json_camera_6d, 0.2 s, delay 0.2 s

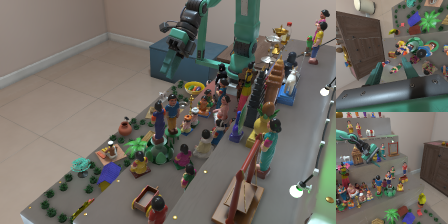R -1 -121 862, -41 91 2, 28 11 95, 52. Camera 701, 1 -82 -57
{"arm": {"position": [-0.001, -0.121, 0.862], "rotation": [-0.866, -0.396, 0.305, 0.284, 0.111, 0.952], "gripper": 0.052}}

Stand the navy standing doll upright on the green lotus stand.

{"done": true}
